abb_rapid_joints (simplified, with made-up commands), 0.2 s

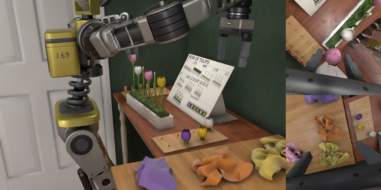R joints 118 65 -100 88 -76 111 -153, 419 -390 378, -10 1 -99, 5 100 0, 110. L joints 95 98 -84 128 -80 90 -23, 306 364 282, 10 -14 -98, -81 -59 0, 52. Torso joints 447. Base. Camera -81 -1122 546, 27 91 -31, 96 -29 -4
T_ROB_R: MoveAbsJ [118.1,65.0,-100.4,87.9,-75.7,110.6,-152.9], v10, fine, tool0;
T_ROB_R: g_MoveTo 110.0;
T_ROB_L: MoveAbsJ [95.0,97.7,-84.2,127.6,-79.8,89.7,-22.9], v10, fine, tool0;
T_ROB_L: g_MoveTo 52.4;
Set_torso [446.7];
Set_base [0.0,0.0,0.0];

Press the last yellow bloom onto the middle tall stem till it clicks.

T_ROB_R: MoveAbsJ [113.3,64.2,-101.2,91.0,-74.1,105.2,-142.3], v300, fine, tool0;
T_ROB_R: g_MoveTo 70.0;
T_ROB_L: MoveAbsJ [97.8,95.4,-78.7,124.6,-75.7,97.2,-22.2], v300, fine, tool0;
Set_base [-0.2,0.0,0.0];
